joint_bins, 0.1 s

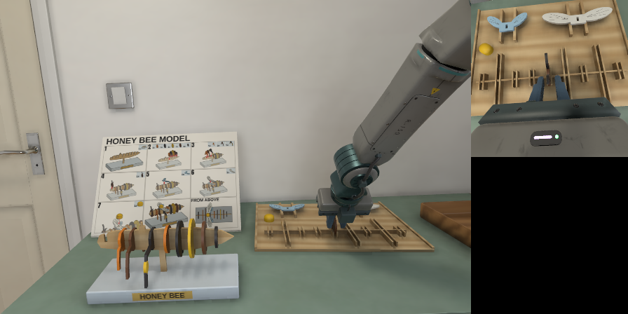R joints 12 47 22 98 83 -18 93, 732 18 48, 61 -6 -79, -9 -100 1, 22. Torso joints 486. Base. Camera 45 264 355, 98 0 -18, -1 -100 -4

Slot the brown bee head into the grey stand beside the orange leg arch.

128 128 128 128 128 128 128 51 128 128 128 128
